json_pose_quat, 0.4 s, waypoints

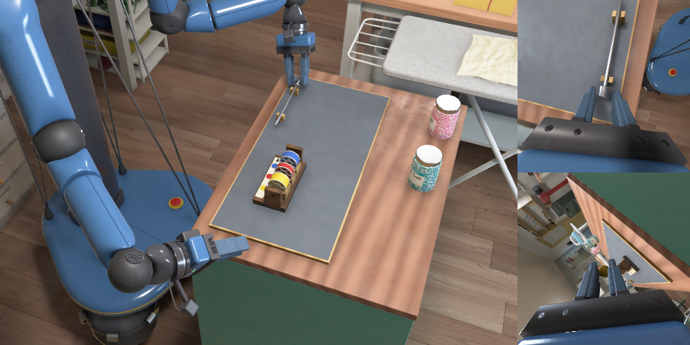R 579 -228 117, 43 83 -36, -53 -9 -85, 20. L 385 368 36, 29 -33 -90, -95 -18 -24, 31. Base. Camera 974 -796 1069, -36 58 -73, 85 52 0
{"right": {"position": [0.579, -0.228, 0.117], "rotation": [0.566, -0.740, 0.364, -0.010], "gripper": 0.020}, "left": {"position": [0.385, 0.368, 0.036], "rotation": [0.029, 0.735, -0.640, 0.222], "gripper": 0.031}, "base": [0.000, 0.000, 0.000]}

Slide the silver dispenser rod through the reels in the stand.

{"right": {"position": [0.579, -0.228, 0.118], "rotation": [0.566, -0.739, 0.365, -0.011], "gripper": 0.000}, "left": {"position": [0.385, 0.369, 0.035], "rotation": [0.028, 0.735, -0.640, 0.222], "gripper": 0.000}, "base": [0.000, -0.001, 0.000]}
